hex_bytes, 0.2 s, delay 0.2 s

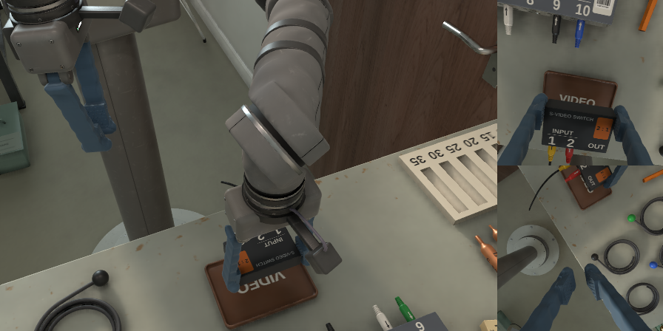R -184 398 427, 7 100 -2, 2 -3 -100, 14. L 19 565 348, -2 100 6, -93 1 -37, 89. Camera 666, -1 73 68, 100 1 0

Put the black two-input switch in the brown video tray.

800800800800800800E2080A7FD8818008008005C8
